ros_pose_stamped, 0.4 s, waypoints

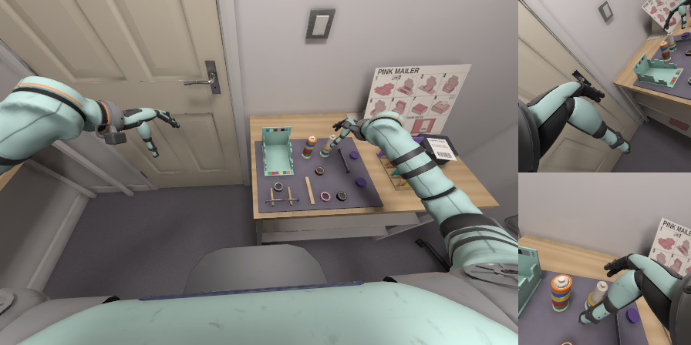R 544 -319 956, 19 38 -91, 92 -40 3, 81, tips 14 -9 103, 19 89 104, 5 81 106. L 424 220 1098, 3 -19 -98, -93 36 -10, 81, tips 13 10 103, 18 -89 104, 3 -90 105. Base. Camera 93 -4 1433, 53 -3 -84, -6 -100 0
right_pose: {position: {x: 0.5435, y: -0.3188, z: 0.9561}, orientation: {x: -0.814, y: -0.539, z: -0.189, w: 0.108}}
right_gripper: {position: 0.0806}
right_thumb: {thumb_x: 0.0136, thumb_y: -0.0088, thumb_z: 0.1033}
right_index: {index_x: 0.0190, index_y: 0.0888, index_z: 0.1044}
right_middle: {middle_x: 0.0047, middle_y: 0.0815, middle_z: 0.1056}
left_pose: {position: {x: 0.4242, y: 0.2198, z: 1.0983}, orientation: {x: 0.559, y: -0.823, z: 0.087, w: 0.042}}
left_gripper: {position: 0.0806}
left_thumb: {thumb_x: 0.0128, thumb_y: 0.0103, thumb_z: 0.1033}
left_index: {index_x: 0.0178, index_y: -0.0890, index_z: 0.1043}
left_middle: {middle_x: 0.0034, middle_y: -0.0895, middle_z: 0.1052}
base: {forward: 0.0000, left: 0.0000, turn_left: 0.000}

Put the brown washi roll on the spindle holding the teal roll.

right_pose: {position: {x: 0.5382, y: -0.3147, z: 0.9563}, orientation: {x: -0.811, y: -0.548, z: -0.177, w: 0.102}}
right_gripper: {position: 0.0686}
right_thumb: {thumb_x: 0.0128, thumb_y: 0.0028, thumb_z: 0.1042}
right_index: {index_x: 0.0200, index_y: 0.0816, index_z: 0.1053}
right_middle: {middle_x: 0.0052, middle_y: 0.0776, middle_z: 0.1051}
left_pose: {position: {x: 0.4243, y: 0.2199, z: 1.0982}, orientation: {x: 0.559, y: -0.823, z: 0.087, w: 0.042}}
base: {forward: -0.0001, left: -0.0001, turn_left: 0.000}
